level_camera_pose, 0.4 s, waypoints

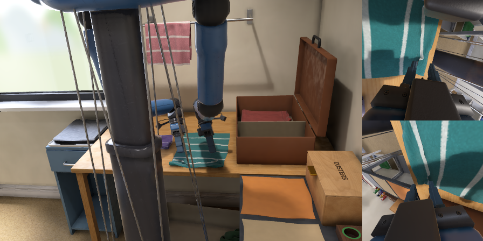R 94 694 1290, 17 82 -55, 14 54 83, 32. L -54 695 1314, 10 83 -55, -14 -54 -83, 32. Base. Camera 1516, -3 38 92, 100 8 0
R524673573517582445514554583032 L486674578510583445486446417032 B500500500

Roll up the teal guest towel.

R522672562524596487516509598034 L485672568517598488484491402035
